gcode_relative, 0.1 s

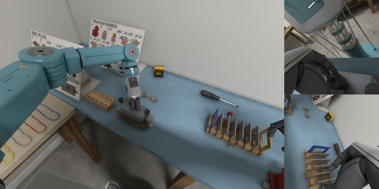R 380 -337 192, 1 0 -100, 87 50 1, 18, tips 15 24 124, 15 70 125, 7 43 74. L 464 153 106, 1 1 -100, 84 54 1, 35, tips 15 -22 124, 24 -72 125, 6 -72 125. Base. Head 15 48. Camera 121 20 577, 65 17 -74, 26 -97 0

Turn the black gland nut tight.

T1 G91 G1 X0.0 Y0.0 Z0.0 A0.0 B0.0 C0.0 S18.3
T2 G91 G1 X-0.5 Y-0.2 Z-0.3 A0.2 B-0.1 C10.4 S38.5
T2 M100 (thumb) -0.3 1.3 0.1
